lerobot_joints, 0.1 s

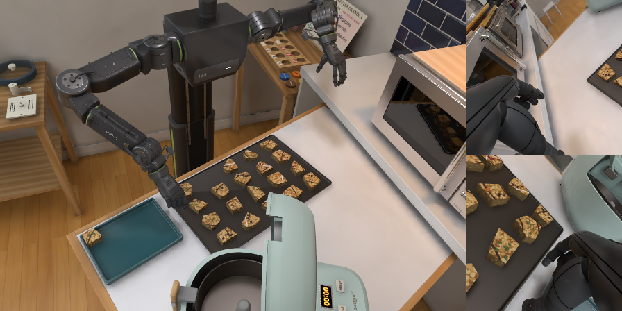R joints 87 82 -110 112 66 -34 26, 475 -351 62, -1 3 -100, 96 27 0, 32, tips 12 8 104, 13 70 105, 5 37 62, -8 34 55, -18 33 50. L joints 152 86 -127 136 82 -80 51, 401 299 297, 0 -1 -100, -100 0 0, 81, tips 13 10 103, 18 -89 104, 3 -90 105, -11 -90 102, -24 -88 86. Torso joints 901. Base. Camera 1141 -608 991, -58 40 -71, 53 85 5
{"right_j1.pos": 87.4, "right_j2.pos": 82.0, "right_j3.pos": -110.3, "right_j4.pos": 111.8, "right_j5.pos": 65.7, "right_j6.pos": -33.8, "right_j7.pos": 26.2, "right_grip.pos": 40, "right_thumb_x.pos": 12.2, "right_thumb_y.pos": 8.3, "right_thumb_z.pos": 104.5, "right_index_x.pos": 13.0, "right_index_y.pos": 69.7, "right_index_z.pos": 105.3, "right_middle_x.pos": 5.2, "right_middle_y.pos": 36.6, "right_middle_z.pos": 62.3, "right_ring_x.pos": -8.0, "right_ring_y.pos": 33.5, "right_ring_z.pos": 55.4, "right_little_x.pos": -17.9, "right_little_y.pos": 32.7, "right_little_z.pos": 49.9, "left_j1.pos": 151.8, "left_j2.pos": 86.2, "left_j3.pos": -126.9, "left_j4.pos": 136.4, "left_j5.pos": 82.3, "left_j6.pos": -80.1, "left_j7.pos": 50.6, "left_grip.pos": 100, "left_thumb_x.pos": 12.7, "left_thumb_y.pos": 10.3, "left_thumb_z.pos": 103.3, "left_index_x.pos": 17.7, "left_index_y.pos": -89.0, "left_index_z.pos": 104.3, "left_middle_x.pos": 3.3, "left_middle_y.pos": -89.5, "left_middle_z.pos": 105.3, "left_ring_x.pos": -10.5, "left_ring_y.pos": -90.1, "left_ring_z.pos": 102.1, "left_little_x.pos": -23.7, "left_little_y.pos": -87.9, "left_little_z.pos": 85.7, "t1.pos": 901.4, "forward.pos": 0.0, "left.pos": 0.0, "turn_left.pos": 0.0}

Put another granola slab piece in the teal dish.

{"right_j1.pos": 87.0, "right_j2.pos": 75.0, "right_j3.pos": -111.4, "right_j4.pos": 114.9, "right_j5.pos": 54.4, "right_j6.pos": -36.1, "right_j7.pos": 39.4, "right_grip.pos": 41, "right_thumb_x.pos": 12.3, "right_thumb_y.pos": 8.4, "right_thumb_z.pos": 104.5, "right_index_x.pos": 13.1, "right_index_y.pos": 69.3, "right_index_z.pos": 105.3, "right_middle_x.pos": 5.2, "right_middle_y.pos": 36.6, "right_middle_z.pos": 62.4, "right_ring_x.pos": -8.0, "right_ring_y.pos": 33.6, "right_ring_z.pos": 55.0, "right_little_x.pos": -17.3, "right_little_y.pos": 32.5, "right_little_z.pos": 49.1, "left_j1.pos": 151.8, "left_j2.pos": 86.2, "left_j3.pos": -126.9, "left_j4.pos": 136.4, "left_j5.pos": 82.3, "left_j6.pos": -80.2, "left_j7.pos": 50.6, "left_grip.pos": 100, "left_thumb_x.pos": 12.6, "left_thumb_y.pos": 10.3, "left_thumb_z.pos": 103.3, "left_index_x.pos": 17.7, "left_index_y.pos": -89.0, "left_index_z.pos": 104.3, "left_middle_x.pos": 3.3, "left_middle_y.pos": -89.5, "left_middle_z.pos": 105.3, "left_ring_x.pos": -10.5, "left_ring_y.pos": -90.1, "left_ring_z.pos": 102.1, "left_little_x.pos": -23.7, "left_little_y.pos": -87.9, "left_little_z.pos": 85.7, "t1.pos": 901.4, "forward.pos": 0.0, "left.pos": -0.1, "turn_left.pos": 0.0}
